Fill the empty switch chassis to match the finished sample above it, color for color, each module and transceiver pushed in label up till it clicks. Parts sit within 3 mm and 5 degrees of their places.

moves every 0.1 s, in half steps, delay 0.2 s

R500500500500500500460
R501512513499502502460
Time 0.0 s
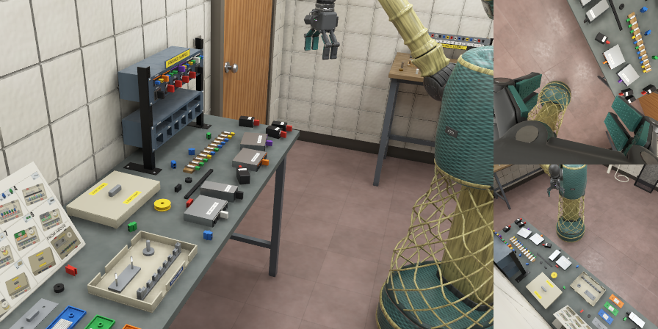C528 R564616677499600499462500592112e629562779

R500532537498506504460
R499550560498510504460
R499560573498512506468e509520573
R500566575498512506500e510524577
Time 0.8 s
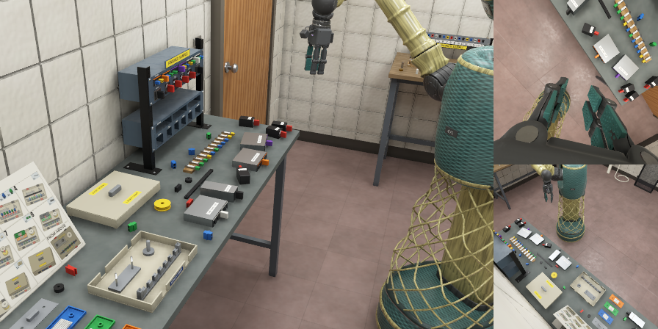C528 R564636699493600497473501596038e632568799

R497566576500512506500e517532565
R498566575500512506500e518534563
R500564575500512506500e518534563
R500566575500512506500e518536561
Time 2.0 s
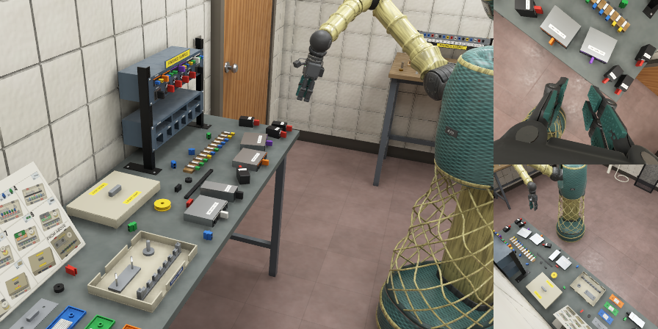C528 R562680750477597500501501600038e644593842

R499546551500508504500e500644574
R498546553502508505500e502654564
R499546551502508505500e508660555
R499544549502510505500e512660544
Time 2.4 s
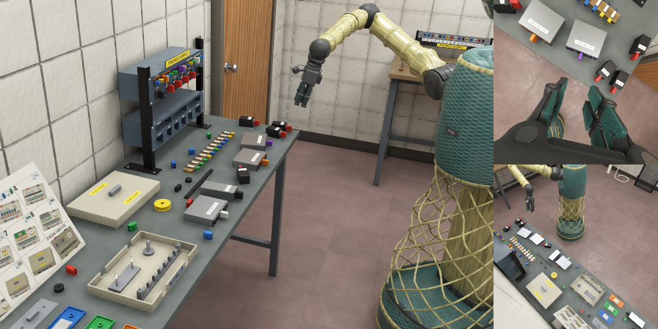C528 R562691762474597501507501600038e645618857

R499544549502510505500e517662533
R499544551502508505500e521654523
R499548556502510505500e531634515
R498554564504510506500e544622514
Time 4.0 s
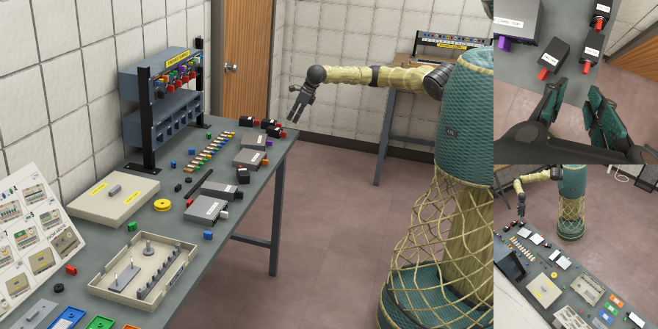C528 R561724800464593510528500596038e670695872

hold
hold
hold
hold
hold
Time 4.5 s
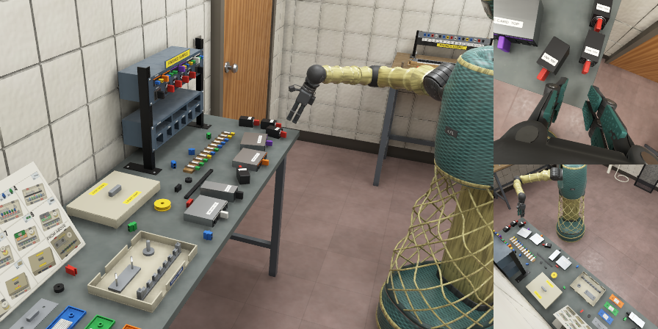C528 R560724800464593510528500596038e670695872

hold
R501498498
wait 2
R476500512
R453504526502500501500
R447508530
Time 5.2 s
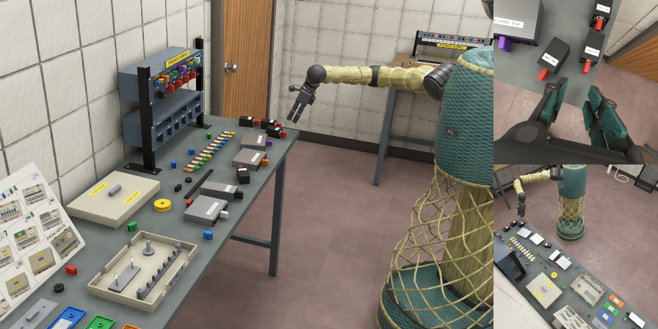C528 R560724800464593510528500596038e670695872

R453514526
R469524518
R486534507501502503500
R496538500e504510500
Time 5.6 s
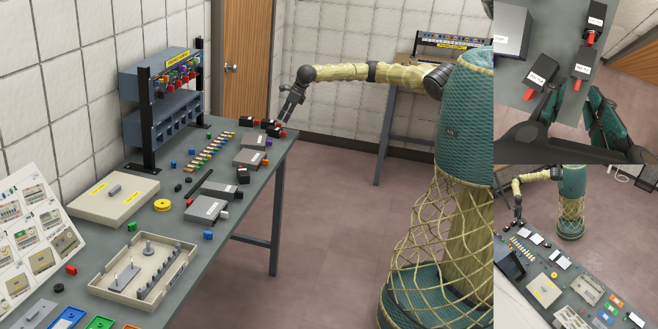C528 R549727807465593511528499596038e665689872

R498538499
R501532498
R503526499
R503518499
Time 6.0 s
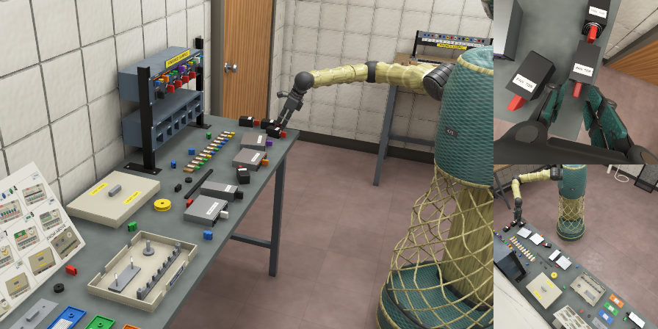C528 R548735808464592512529499596038e665689872

R501510498
hold
hold
hold
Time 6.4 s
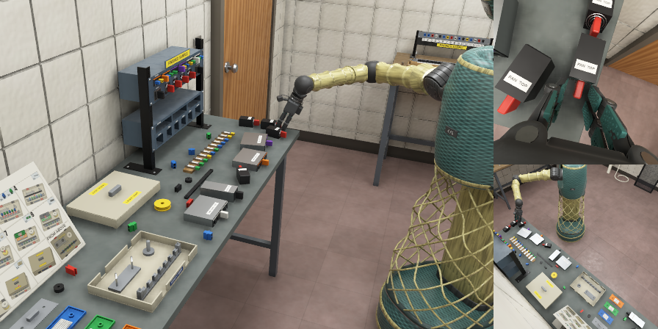C528 R548739807464592512529499596038e666689872

hold
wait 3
R503498497500500500462
hold
R501498498
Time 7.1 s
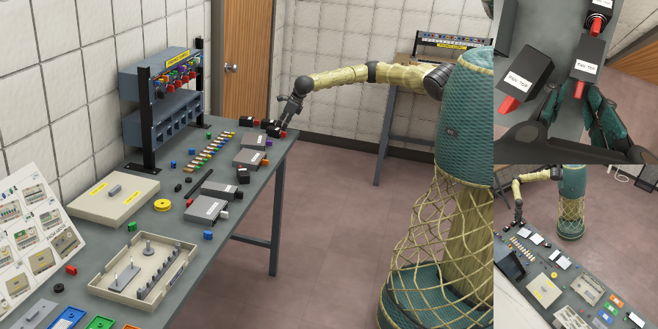C528 R548739807464592512529499596038e666689872

hold
hold
hold
R501482498
R501450498
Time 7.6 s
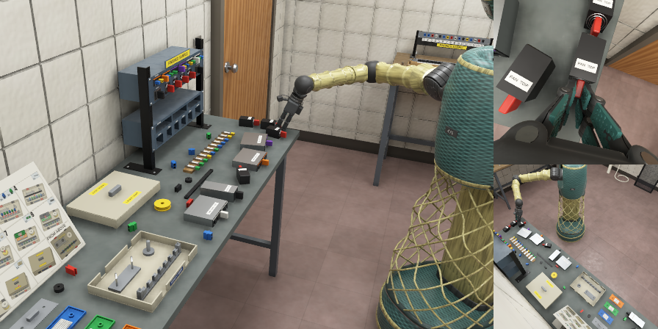C528 R548739807464592512529499596011e666689872

R495430485e480480496
R485426462
R475438440
R471456428
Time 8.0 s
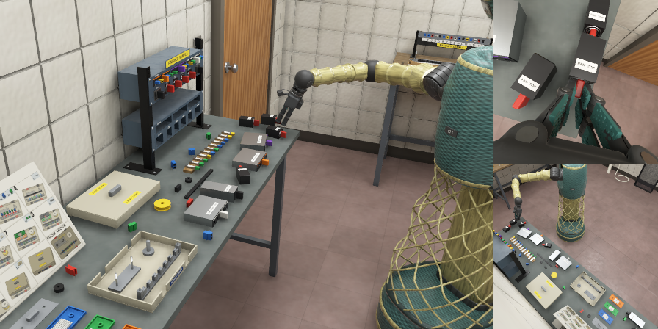C528 R548732807464592511529500596011e664687872

R471472423500498500500
R468476418
R468476414e429376452
R466474408e427398440
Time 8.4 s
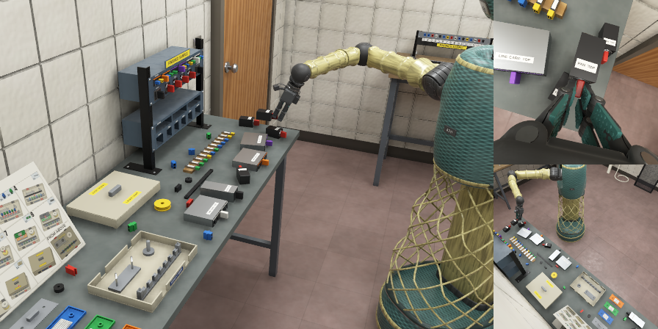C528 R542721795464592512529499596011e649662868

R464476408
R461474409
R461476409
R459476410
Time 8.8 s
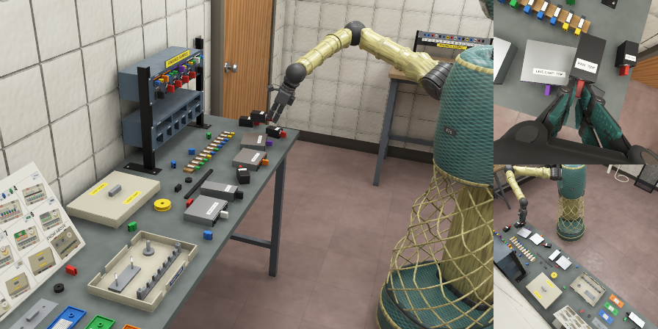C528 R533715774464593512529499596011e632635854

R458478412
R456476411e444460419
R455478408e446466415
R455474402499498502500e447468412
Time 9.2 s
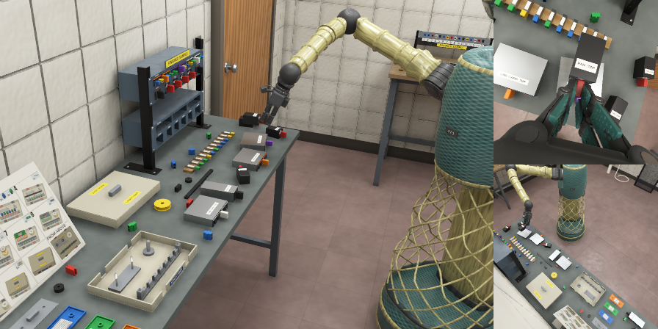C528 R525710753464592512528499596011e618620836

R459470399e452468410
R461470404e457476414
R464474414
R469482432
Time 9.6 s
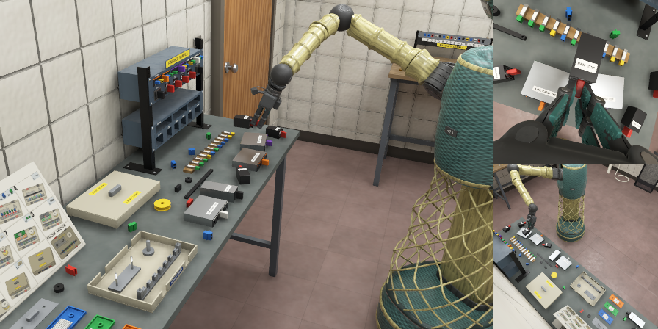C528 R515705733464593511528499596011e606612816

R478486448
R488488467
R494492483
R499496493
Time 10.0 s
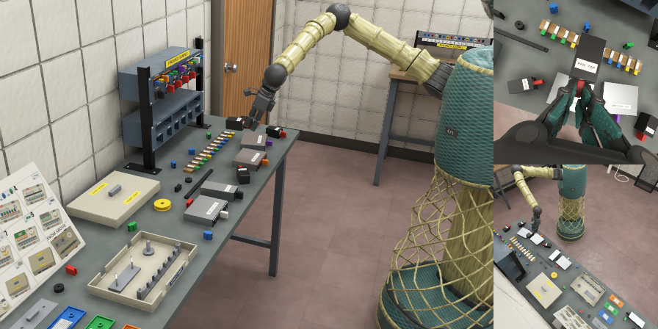C528 R508701717464592511528499596011e599609801

hold
hold
hold
hold
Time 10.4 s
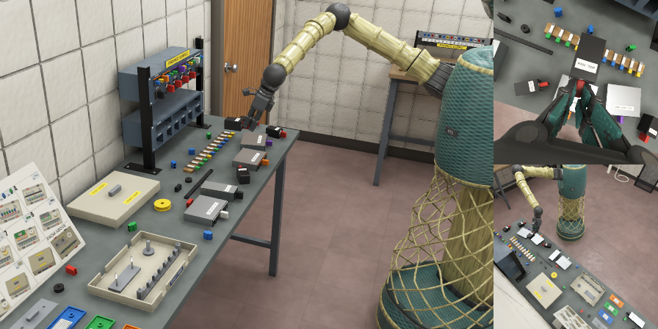C528 R507700715463592511528500596011e599608798

B506500499
B517500496
B529500493
B540500491
B549499489
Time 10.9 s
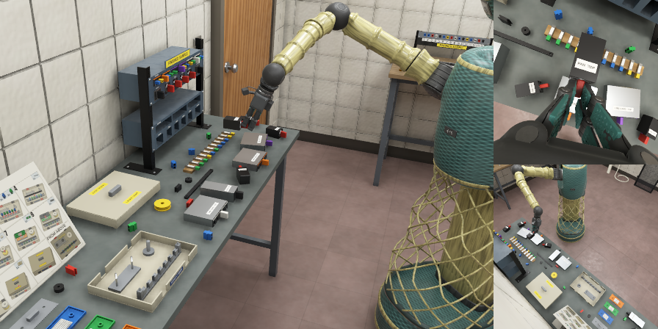C528 R505699715463592511528500596011e596608798

B554499487
B557499488
B557499488
B553499489
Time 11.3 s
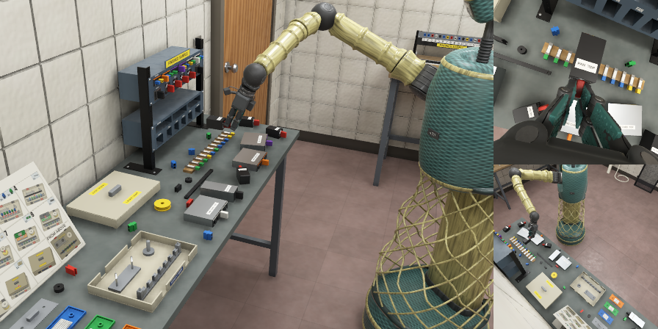C528 R486699715464592512531500595011e581608795

B546500491
B537500493
B526500493
B513500496
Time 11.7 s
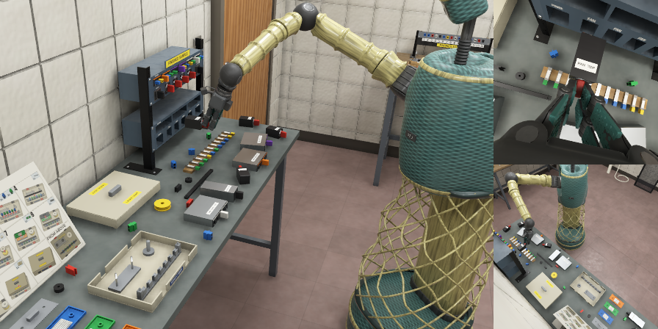C528 R467700716464592513534500594011e562608792

hold
hold
hold
hold
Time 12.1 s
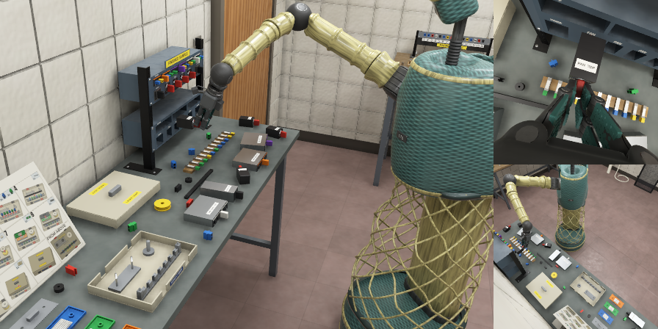C528 R458700716464592514535500593011e557608791

hold
hold
hold
R501498498
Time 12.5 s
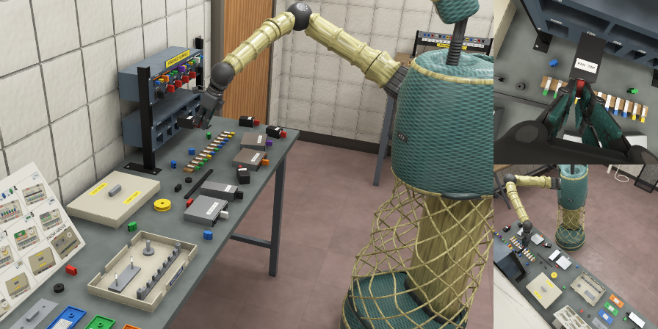C528 R459700716464592514535500594011e557608791

hold
hold
R500520500
R498548499
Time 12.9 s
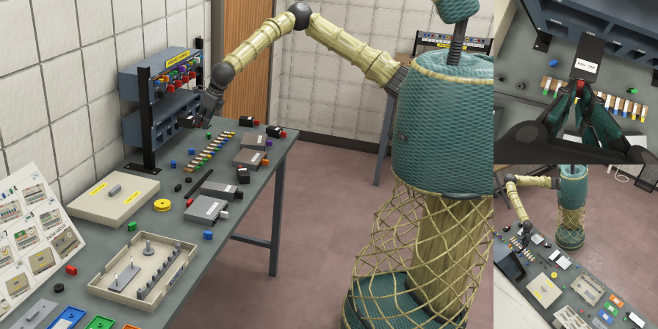C528 R459700716464592514535500594011e557608792

R493562501e483528493
R485558505
R484540507
R488518504
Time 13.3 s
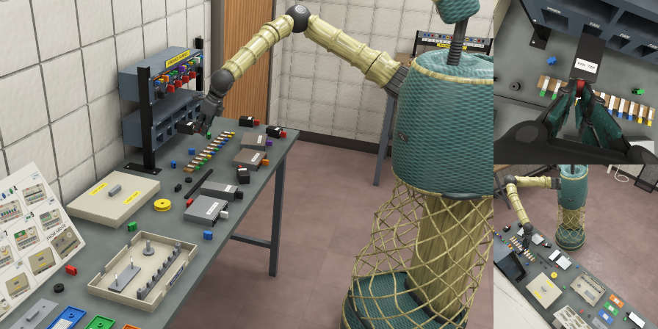C528 R458708716464592514535499593011e555612790

R490504503500498500500
R490500503
hold
hold
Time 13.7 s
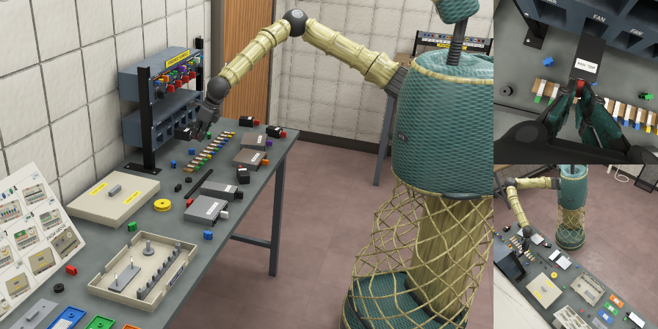C528 R455714718465592514535500594011e553615789

R501498498
hold
hold
R490502504499500502500
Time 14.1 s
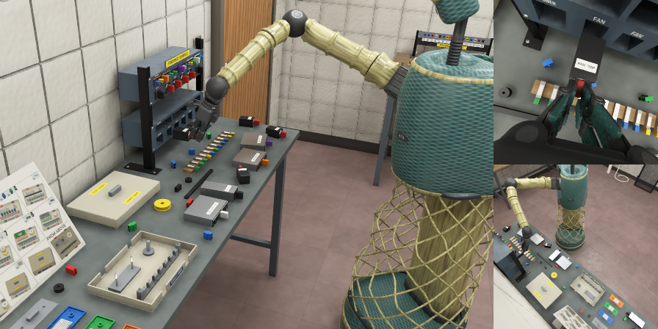C528 R454714718465593513535500594011e553615789

R475508509
R469508511499502502500
R475504507
R482500508499500502500
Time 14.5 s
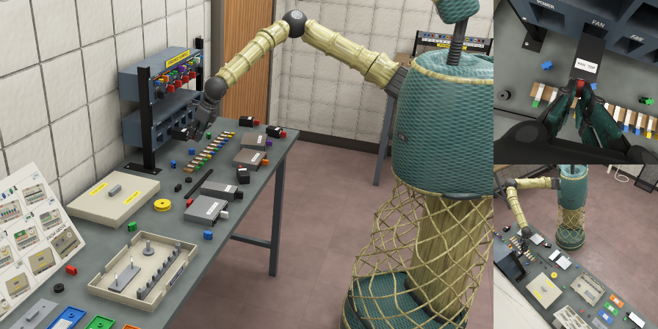C528 R451715719464592513535500594011e552616788

R482498508e497512503
R487498506
hold
R501498498
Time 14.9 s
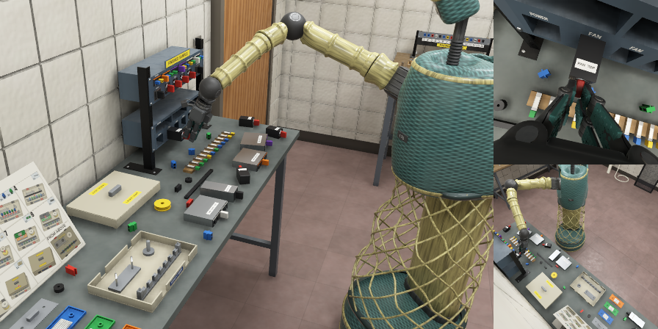C528 R446716721464592513535501594011e551618787

hold
R500498500
R487500506
R469498511
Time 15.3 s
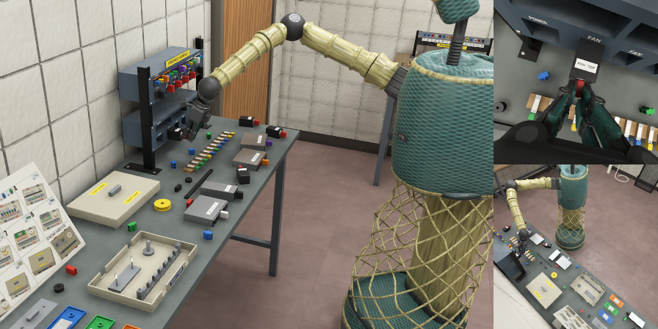C528 R445716721464592513535501594011e550619787

R453498515
R445498519
R450498517e486522486
R460498514
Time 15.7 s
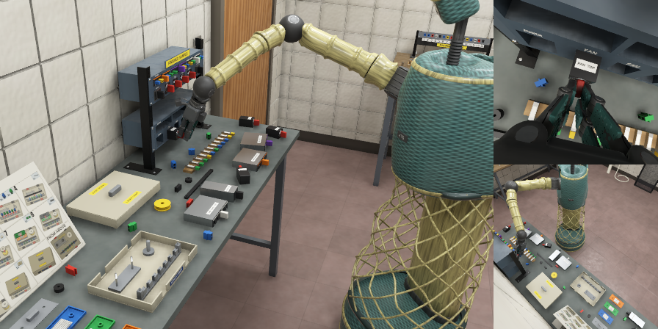C528 R441716723464592513535501594011e549621785

R467498512
R469498511
R465498512
hold
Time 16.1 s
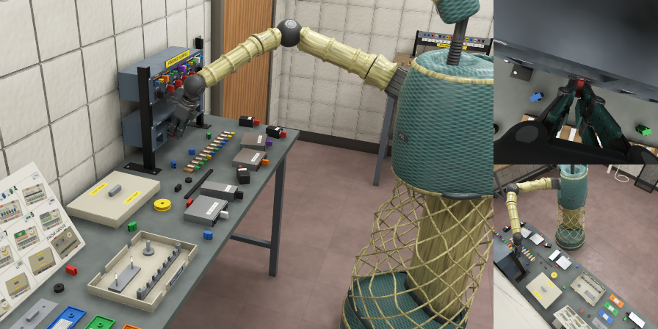C528 R431716726465593513535501594011e546624782

hold
hold
R488500504
R503500497
